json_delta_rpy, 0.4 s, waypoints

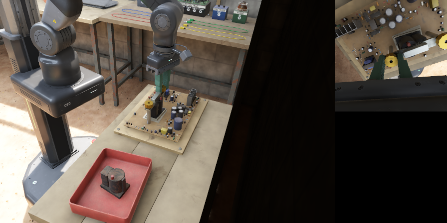R 505 85 942, 0 0 -100, -5 -100 0, 25. Camera 922 -502 1375, -44 67 -59, 81 59 6

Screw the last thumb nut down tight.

{"arm": {"position": {"x": 0.0, "y": 0.3, "z": 0.3}, "rotation": {"roll": -0.1, "pitch": -0.2, "yaw": -51.6}, "grip": 0.00}}
